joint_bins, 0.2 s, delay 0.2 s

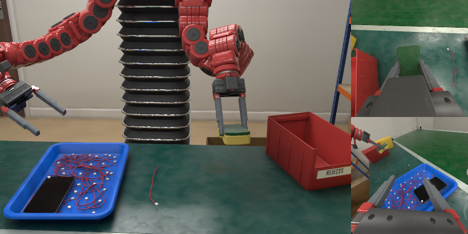R joints 71 21 -26 6 44 -32 116, 688 -197 176, 34 83 -43, 82 -49 -30, 80. L joints 2 11 29 29 54 -34 28, 671 281 151, 60 10 -80, 16 -99 0, 50. Torso joints 623. Camera 1528 174 524, -93 -5 -37, -5 100 0

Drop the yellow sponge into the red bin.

128 128 128 128 128 128 128 255 128 128 128 128 128 128 128 153 128
